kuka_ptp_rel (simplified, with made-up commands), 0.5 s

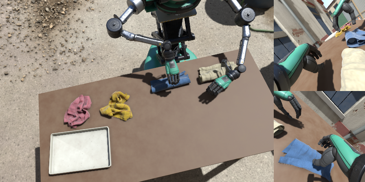R joints 89 59 -95 123 35 -65 76, 521 -156 886, 15 1 -99, 99 3 15, 60, tips 15 9 124, 21 84 126, 4 84 125, -13 85 122, -28 86 109. L joints 76 31 -89 56 -5 41 73, 648 38 850, 24 -62 -75, -28 69 -66, 24, tips 15 -27 124, 21 -67 125, 4 -66 126, -13 -67 122, -27 -69 109. Torso joints 227. Base. Camera 1146 -445 2154, -42 3 -91, 21 97 -7

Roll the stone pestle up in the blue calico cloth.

R: PTP_REL {A1 3.29, A2 -7.49, A3 0.73, A4 -13.52, A5 20.75, A6 -3.15, A7 -12.40}
L: PTP_REL {A1 0.18, A2 0.19, A3 -0.03, A4 0.34, A5 -0.03, A6 -0.14, A7 0.13}
SET_torso({t1 -1.1})
